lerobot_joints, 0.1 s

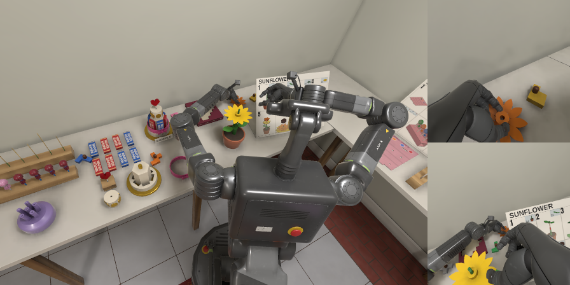R joints 131 37 -79 124 -103 70 -58, 455 21 289, 10 70 -71, 99 -16 -2, 24, tips 15 20 125, 15 74 125, 6 44 74, -10 40 66, -21 39 59. L joints 88 25 -76 61 73 -38 59, 769 69 22, 10 -65 -76, -99 -16 0, 11, tips 15 -27 124, 15 -63 126, 7 -44 66, -10 -41 58, -21 -40 53. Torso joints 161. Base. Camera -300 252 886, 64 -5 -76, 3 -100 8
{"right_j1.pos": 130.5, "right_j2.pos": 36.9, "right_j3.pos": -79.5, "right_j4.pos": 124.3, "right_j5.pos": -102.9, "right_j6.pos": 69.9, "right_j7.pos": -57.5, "right_grip.pos": 25, "right_thumb_x.pos": 15.1, "right_thumb_y.pos": 19.7, "right_thumb_z.pos": 124.7, "right_index_x.pos": 15.2, "right_index_y.pos": 74.2, "right_index_z.pos": 125.1, "right_middle_x.pos": 5.9, "right_middle_y.pos": 43.7, "right_middle_z.pos": 73.8, "right_ring_x.pos": -10.0, "right_ring_y.pos": 40.2, "right_ring_z.pos": 65.7, "right_little_x.pos": -21.2, "right_little_y.pos": 39.4, "right_little_z.pos": 59.2, "left_j1.pos": 88.5, "left_j2.pos": 25.3, "left_j3.pos": -76.0, "left_j4.pos": 60.9, "left_j5.pos": 72.6, "left_j6.pos": -37.9, "left_j7.pos": 58.8, "left_grip.pos": 12, "left_thumb_x.pos": 15.2, "left_thumb_y.pos": -26.8, "left_thumb_z.pos": 124.4, "left_index_x.pos": 15.3, "left_index_y.pos": -62.7, "left_index_z.pos": 125.7, "left_middle_x.pos": 6.8, "left_middle_y.pos": -43.8, "left_middle_z.pos": 65.6, "left_ring_x.pos": -9.5, "left_ring_y.pos": -40.6, "left_ring_z.pos": 58.1, "left_little_x.pos": -21.3, "left_little_y.pos": -40.1, "left_little_z.pos": 52.9, "t1.pos": 161.3, "forward.pos": 0.0, "left.pos": 0.0, "turn_left.pos": 0.0}

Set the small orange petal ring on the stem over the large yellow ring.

{"right_j1.pos": 130.5, "right_j2.pos": 36.9, "right_j3.pos": -79.5, "right_j4.pos": 124.3, "right_j5.pos": -102.9, "right_j6.pos": 69.9, "right_j7.pos": -57.5, "right_grip.pos": 25, "right_thumb_x.pos": 15.2, "right_thumb_y.pos": 19.5, "right_thumb_z.pos": 124.7, "right_index_x.pos": 15.1, "right_index_y.pos": 74.2, "right_index_z.pos": 125.1, "right_middle_x.pos": 5.8, "right_middle_y.pos": 43.8, "right_middle_z.pos": 73.5, "right_ring_x.pos": -10.1, "right_ring_y.pos": 40.1, "right_ring_z.pos": 65.7, "right_little_x.pos": -20.9, "right_little_y.pos": 39.4, "right_little_z.pos": 59.1, "left_j1.pos": 90.5, "left_j2.pos": 26.9, "left_j3.pos": -75.3, "left_j4.pos": 64.1, "left_j5.pos": 72.2, "left_j6.pos": -40.8, "left_j7.pos": 60.7, "left_grip.pos": 0, "left_thumb_x.pos": 15.4, "left_thumb_y.pos": -32.1, "left_thumb_z.pos": 123.3, "left_index_x.pos": 15.8, "left_index_y.pos": -57.0, "left_index_z.pos": 124.3, "left_middle_x.pos": 6.8, "left_middle_y.pos": -43.8, "left_middle_z.pos": 67.0, "left_ring_x.pos": -10.5, "left_ring_y.pos": -41.3, "left_ring_z.pos": 59.3, "left_little_x.pos": -21.3, "left_little_y.pos": -40.9, "left_little_z.pos": 54.1, "t1.pos": 161.4, "forward.pos": 0.0, "left.pos": -0.1, "turn_left.pos": 0.0}
